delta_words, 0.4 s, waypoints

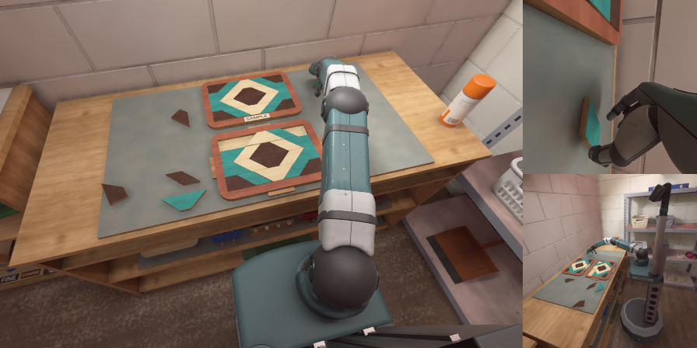R 271 661 915, 57 73 39, -58 2 81, 31, tips 15 15 124, 15 79 126, 6 44 74. Base. Head -13 57. Camera 712, 0 84 54, 100 0 0

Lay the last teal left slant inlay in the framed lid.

R left 2 down 26 ccw 1 close 1t500500500i499500500m500500500 B500500500
